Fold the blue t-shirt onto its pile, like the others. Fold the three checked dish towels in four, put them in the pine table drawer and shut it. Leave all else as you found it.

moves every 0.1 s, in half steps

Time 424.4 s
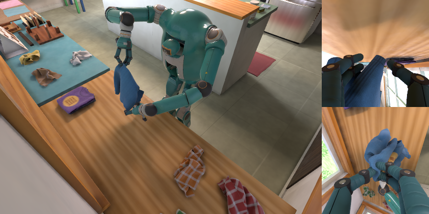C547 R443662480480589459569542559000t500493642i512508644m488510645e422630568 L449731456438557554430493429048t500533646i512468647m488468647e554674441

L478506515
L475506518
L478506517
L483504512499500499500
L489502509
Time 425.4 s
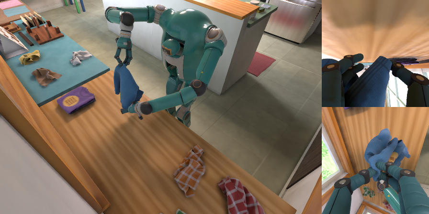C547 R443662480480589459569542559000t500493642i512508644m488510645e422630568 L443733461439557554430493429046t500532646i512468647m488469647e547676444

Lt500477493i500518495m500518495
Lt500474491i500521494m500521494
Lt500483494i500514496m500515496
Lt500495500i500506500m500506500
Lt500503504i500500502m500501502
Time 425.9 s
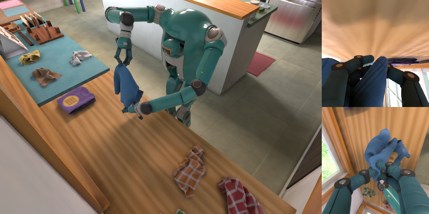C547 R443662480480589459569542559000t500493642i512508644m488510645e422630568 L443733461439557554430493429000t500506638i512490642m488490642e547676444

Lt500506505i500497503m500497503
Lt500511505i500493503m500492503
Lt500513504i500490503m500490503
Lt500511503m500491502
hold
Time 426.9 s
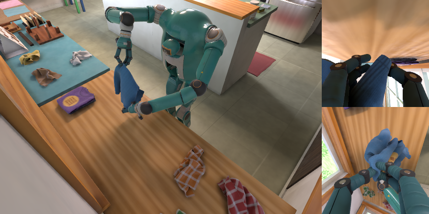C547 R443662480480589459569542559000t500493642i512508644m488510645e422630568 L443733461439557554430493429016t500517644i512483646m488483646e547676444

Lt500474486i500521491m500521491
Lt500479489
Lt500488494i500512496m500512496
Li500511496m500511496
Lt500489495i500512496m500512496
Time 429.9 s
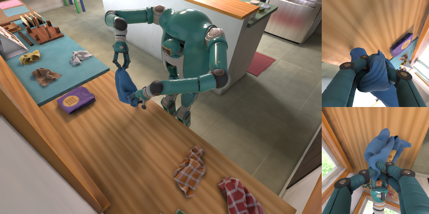C547 R439672483495586449571539558000t500493642i512508644m488510645e417640580 L460702449442573536419444483000t500499640i512498644m488499644e567650432

R497514503496500496500t500521488 L510454498475520506500
R497516503497498494500t500520489i500484492m500483492 L510454498475520506500
R497514503t500518490i500485493m500485493 L510454501475520506500
R496514504497498497500t500516492i500487494m500486494 L508454500475518506500
R496514504496500496500t500513494i500489496m500489496 L507454501473518505500
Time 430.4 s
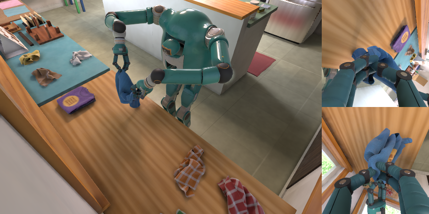C547 R439676484499584446572538558000t500493643i512508645m488510645e416644583 L462689448444578528422439512000t500499640i512498644m488499644e569642432

R497514503496500496500t500511495i500491496m500490496 L509456503473520505500t500483489i500516491e506462503
R497512503497498494500t500507497i500494498m500493498 L509456503475520506500
R497508503497498494500t500499500i500499500m500498499 L506464500479516505500
Rt500494502i500504501m500502501
Rt500494502i500504501 Li500517491
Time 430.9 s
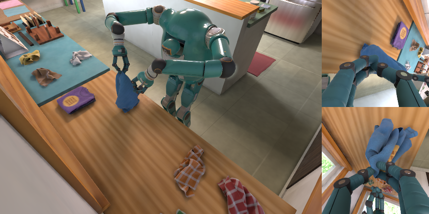C547 R438678485502583444573536558005t500489644i512510646m488511646e416647586 L464681448444580521427440532000t500498640i512498644m488499644e571634432

R500500500t500495502i500504501m500503501
Rt500498501i500502501m500501501 Lt500486492i500514493m500513493
Lt500492495i500509496m500508496
Lt500498498i500504498m500504498
Ri500499500 L500500500t500503501i500499500m500499501
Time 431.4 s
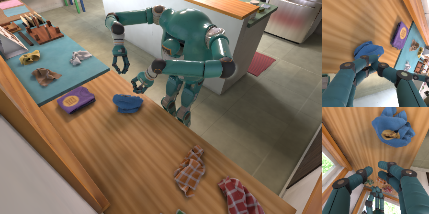C547 R438678485502583444573537558010t500486646i512513647m488512647e416647587 L464681448444580521427440532000t500500641i512498645m488498644e571634432

Lt500507503i500496502m500496502 E500496
Li500497501 E500481
Lt500505502 E500463
E500457
E500469
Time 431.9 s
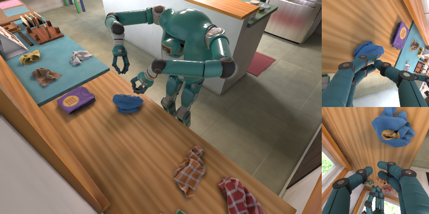C547 R438678485502583444573537558009t500486646i512512647m488512647e416647587 L464681448444580521427440532000t500506643i512494646m488494646e571634432

hold
Lt500500501m500501500
Li500501500
hold
Lt500499500
hold
Lt500497499i500502499m500502499
Lt500487494i500511495m500511495
Lt500477487i500518490m500518490 E500503
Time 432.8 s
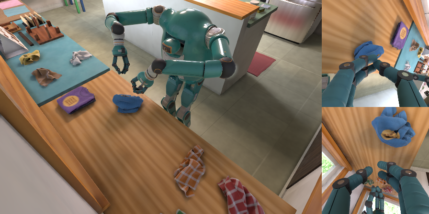C547 R438678485502583444573537558009t500486646i512512647m488512647e416647587 L464681448444580521427440532000t500503643i512497645m488497645e571634432

Lt500476484i500520488m500520488 E500521
Lt500477485i500519489m500519489 E500551
Lt500480486i500518490m500518490 E500581
Lt500481486m500517490 E500597
Lt500482486i500516490 E500593
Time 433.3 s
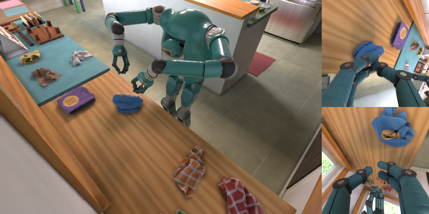C547 R438678485502583444573537558009t500486646i512512647m488512647e416647587 L464681448444580521427440532000t500499641i512499644m488499644e571634432

Lm500516490 E500568
Lt500483487i500516491m500515491
Li500515491
Lt500484487i500514492
Lm500514492
Lt500484487
Lt500484487i500513492m500513492
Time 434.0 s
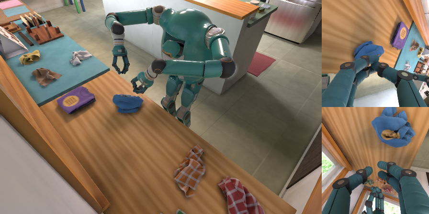C547 R438678485502583444573537558009t500486646i512512647m488512647e416647587 L464681448444580521427440532000t500500640i512499644m488499644e571634432

Ri500501500m500501500 Lt500485487
R496510504504500498500t500492500i500509500m500509500 L493508502501492496500t500488490i500509494m500509494
R487524510510500498500t500487500i500513500m500513500 L483522506503482489500t500499497i500499500m500499500
R483534515513500498500t500493500i500507500m500507500 L475530509505474483500t500514503i500486504m500486504
R482536516514498500500t500493500i500506500m500506500 L472532509505472483500t500517504i500485505m500485505
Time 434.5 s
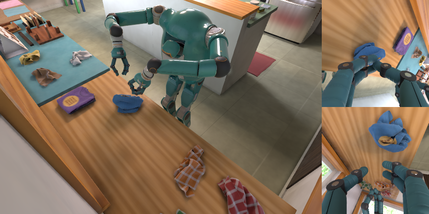C547 R436683487503587451573531560029t500476646i512522647m488522647e416648587 L460686450449584516418446519000t500507640i512493645m488493645e565634433

R483534515514498500500t500495500i500506500m500506500 L472530509507470484500t500518505i500483505m500483505
R483534515513500498500t500491500i500509500m500509500 L473530508507470484500i500490502m500490502
R485536516513500498500t500494500 L473532508505472483500i500494500m500494500
R483534515514500500500t500495500i500505500m500505500 L472532509505472483500t500503501i500496499m500496499
R483534515514500500500t500495500i500506500m500506500 L473532508505472483500i500498499m500498499
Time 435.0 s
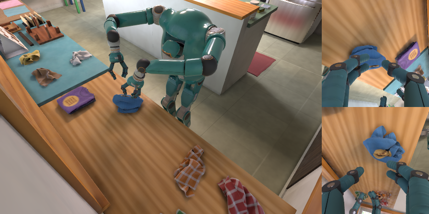C547 R431693492504592462573523564047t500467646i512531647m488531647e416650587 L453695452459591509409460492025t500522644i512479647m488479648e551634437

R483534515514500500500t500499500i500501500m500500499 L473532508507472484500t500503501i500497500m500497500
R483536515514498500500t500498500i500502500m500502500 L473532508507470484500i500498500m500498500
R482534516513498498500t500500499m500500499 L473532508505470483500i500498500m500498500
R482534516513500498500m500501500 L472530509505472483500t500502500i500498499m500497499
R483536515514500500500t500501500i500499500m500499500 L472530509505472483500t500501500m500499499
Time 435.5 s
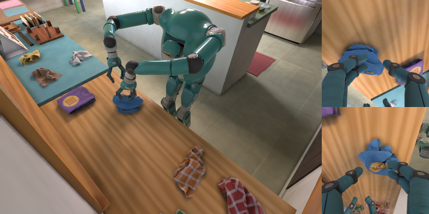C547 R426703496506596474573514567051t500465645i512534647m488533647e416652585 L445704454472596505409476465031t500525645i512477647m488476647e536637443

R483536515514500500500t500503500i500497500m500498500 L473532508505472483500t500503500i500497500m500497500
R483534515513500498500t500507499i500494499m500495499 L472532506507472484500t500501500i500499500m500499500
R485534516514500500500t500503500i500497500m500497500 L472532506507472484500t500504500i500496500m500496500
R483534515514500500500t500500501i500499500m500499500 L473532508505472483500t500501501i500499500m500499500
R483534515513498498500t500498501 L473532508505470483500t500505500i500495500m500495500
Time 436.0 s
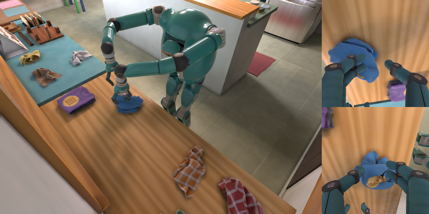C547 R422712501507599487573504568044t500469646i512530647m488530646e417654583 L438713456487599506419493441037t500528646i512473647m488473647e521643455

R483536515513498498500i500501500 L472532506505470483500t500504500
R487526510510500501500 L480524506504480487500
R494512506 L492510503501492496500
hold
R500500500500500500500
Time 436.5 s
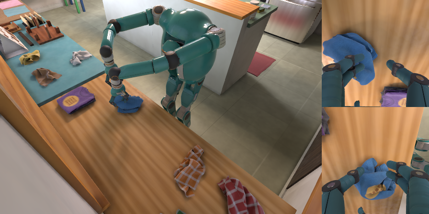C547 R420716503507599493573500569045t500468646i512531647m488530646e418656581 L435716457493599508427500432045t500532645i512470647m488470647e512647467

R500500500
hold
Lt500503501i500497501m500497501
Lt500514504i500486503m500486503
R500500500 Lt500529504i500475503m500473503
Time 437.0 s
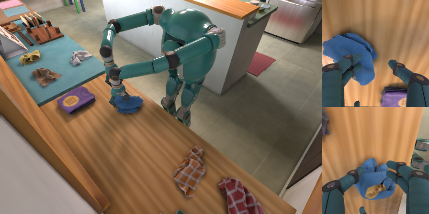C547 R420716503507599493573500569045t500468646i512531647m488530646e418656581 L435716456493599508427500432062t500540648i512461649m488461649e512647466

Lt500533500i500464499m500463499
Lt500528496m500473497
Lt500517496i500481496m500482496
Lt500509498i500491498
Lt500504499
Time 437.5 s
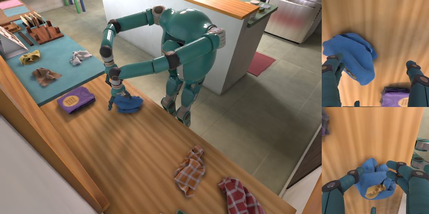C547 R420717503507599493573500569045t500468646i512531647m488530646e418656581 L435716456493599508427500432126t500575646i512427647m488427647e512647466

hold
R501500501 L501500501
R506500503 L504500504 B502500500
R509500505 L509500505 B505499500
R510500507 L511502505 B508499499
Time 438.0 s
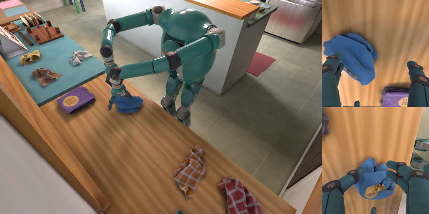C547 R420716503507599492573500569045t500468646i512531647m488530646e417656582 L436716457493599507427500432126t500576645i512426647m488426647e512647464

R513502510 L513502510 B510499499
R519502512 L519502512t500499500 B511499499
R523500514 L523500514 B512498500
R524498515 L524500515500498500500 B514498499
R523500516 L526500516 B515498499
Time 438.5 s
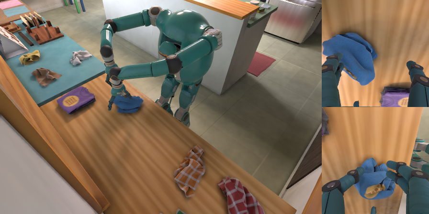C547 R420716503507599492573500569045t500468646i512531647m488530646e411656581 L435716457493599507427499432126t500575645i512426647m488426647e513644453

R523500516 L526502516 B515498499
R526500516 L526500516 B515498499
R526500516 L526498516 B515498499
R523500516 L524500515 B514498499
R522500515501498499500 L522502515501500499500 B513499500
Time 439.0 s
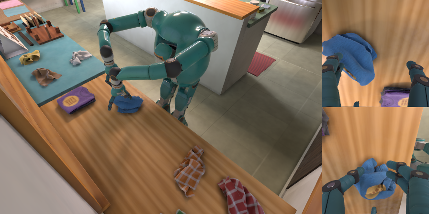C547 R420717503507599492573500568045t500468646i512531647m488530646e404656581 L435717457493599507427499432126t500575645i512426647m488426647e511642443

R520500514 L520500514 B512499500
R517500511 L519498509 B510499499
R513500510 L513500510 B508499499
R509500508 L509500508 B506499500
R504500504 L507500504
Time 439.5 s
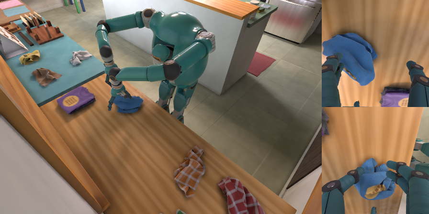C547 R420717503507599493573499569045t500468646i512531647m488530646e400656580 L435717456493599507427500432126t500575645i512426647m488426647e510641437

hold
hold
hold
R500500500
hold
